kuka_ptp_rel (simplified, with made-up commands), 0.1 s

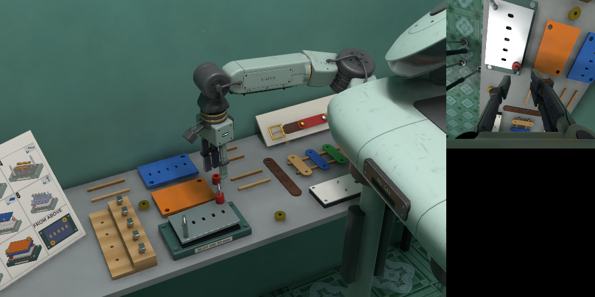R joints 16 107 -76 110 -70 97 -13, 555 295 933, 1 0 -100, 94 34 1, 38. Torso joints 594. Base. Camera -557 571 1774, 80 -21 -57, -29 -96 -5

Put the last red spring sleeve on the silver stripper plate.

PTP_REL {A1 0.64, A2 -0.34, A3 -1.19, A4 -1.97, A5 -1.02, A6 -0.28, A7 0.36}
